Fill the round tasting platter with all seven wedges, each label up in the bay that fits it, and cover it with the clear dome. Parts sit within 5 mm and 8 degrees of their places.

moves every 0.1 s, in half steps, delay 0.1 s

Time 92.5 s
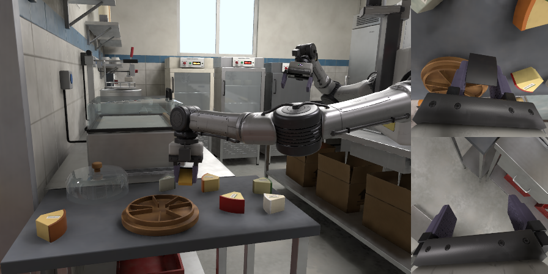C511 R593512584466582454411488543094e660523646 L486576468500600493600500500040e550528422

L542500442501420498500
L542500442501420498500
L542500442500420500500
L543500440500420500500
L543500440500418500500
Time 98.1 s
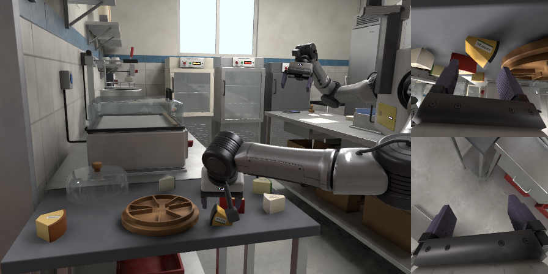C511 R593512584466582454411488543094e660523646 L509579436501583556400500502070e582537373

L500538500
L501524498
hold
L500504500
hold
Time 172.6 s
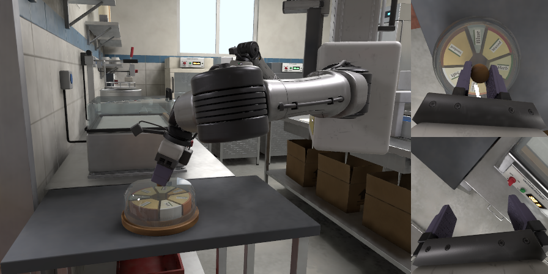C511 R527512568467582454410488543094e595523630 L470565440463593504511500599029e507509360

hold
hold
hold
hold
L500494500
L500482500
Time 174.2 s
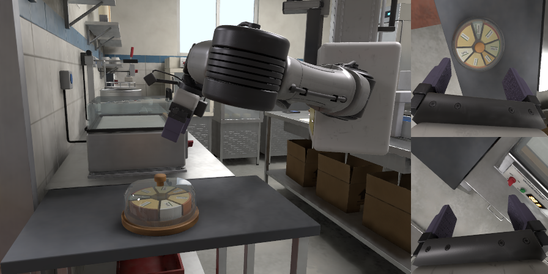C511 R527512568467582453410488543094e594523629 L481535439463593504511500599094e512497356

L509500498
hold
L500500500
hold
hold
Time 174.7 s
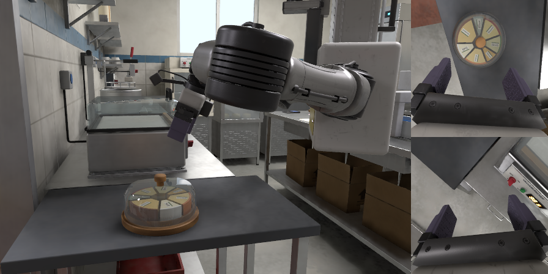C511 R527512568467582453410488543094e594523629 L483535438463593504511500599094e513497356

hold
hold
hold
hold
hold
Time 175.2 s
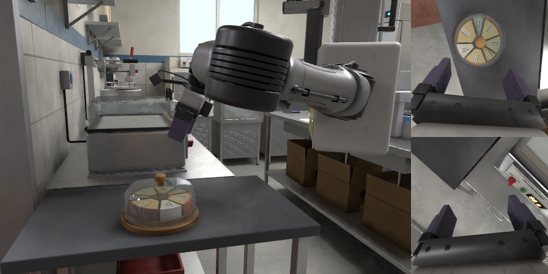C511 R527512568467582454410488543094e594523629 L483535438463593504511500599094e512497356

done
